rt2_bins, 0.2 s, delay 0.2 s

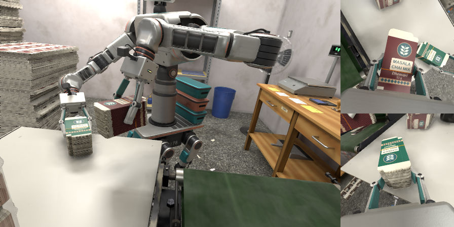R 596 279 26, 6 87 -50, 100 -6 0, 75. L 492 496 172, 42 11 -90, 24 -97 -1, 75. Camera 673 1030 413, -52 -76 -38, -84 53 9

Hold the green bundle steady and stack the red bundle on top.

0 128 128 128 128 128 128 139 150 97 123 127 128 135 138
